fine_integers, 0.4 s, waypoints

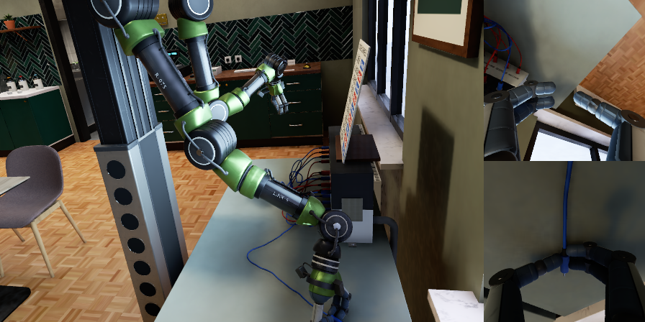R 514 -355 -3, 15 -1 -99, 56 83 8, 4, tips 0 -11 125, 12 10 128, -12 11 130. L 315 542 283, 15 6 -99, -46 89 -2, 24, tips 0 21 130, 12 -20 131, -12 -20 130. Base. Camera 511 -1012 679, -23 90 -36, 97 21 -11
51403,-35472,-269,8811,28667,541,434,0,-1082,12488,1152,1021,12778,-1152,1101,12969,31468,54200,28298,-7168,28967,273,2450,0,2139,12960,1152,-1998,13098,-1151,-2043,13038,0,0,0

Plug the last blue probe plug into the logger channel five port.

51181,-35454,-257,8820,28690,540,0,0,-216,12039,1151,303,12514,-1152,84,12435,31525,54173,28286,-7168,28972,280,2471,0,2128,12952,1152,-1980,13096,-1152,-2107,13039,-13,-5,-1
